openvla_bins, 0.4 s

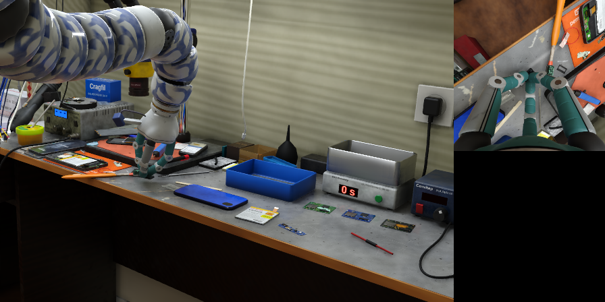R -180 40 1318, -32 83 45, 17 -42 89, 3, tips 0 -11 147, 6 4 145, -9 7 147. Camera 421, 4 -97 -26

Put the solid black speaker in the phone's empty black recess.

120 113 131 126 157 138 0 128 128 128 128 128 128 128 128 128
